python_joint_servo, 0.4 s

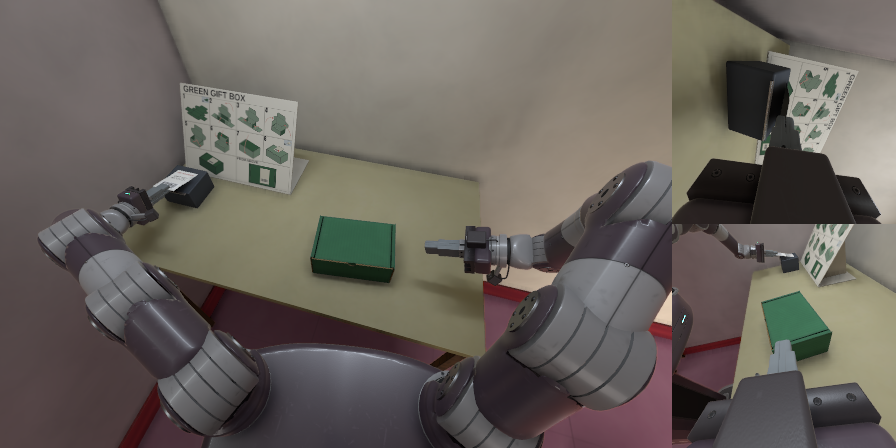R joints 35 25 26 108 -118 -77 19, 386 -179 166, 21 90 -37, 97 -22 0, 0. L joints 57 73 2 61 -84 -65 136, 560 592 105, 95 -19 -24, 24 -4 97, 0. Torso joints 651. Base. Head 6 53. Camera 16 9 719, 60 6 -80, 10 -100 0
right.servo_j([0.605, 0.429, 0.462, 1.893, -2.053, -1.340, 0.336])
right.gripper.move(0.000)
left.servo_j([0.996, 1.270, 0.033, 1.064, -1.469, -1.132, 2.379])
left.gripper.move(0.000)
torso.move(0.651)
base.move(0.000, 0.000, 0.000)
head.move(0.098, 0.921)

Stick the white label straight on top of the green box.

right.servo_j([0.604, 0.428, 0.462, 1.894, -2.053, -1.339, 0.336])
left.servo_j([0.969, 1.149, -0.007, 1.111, -1.574, -1.057, 2.536])
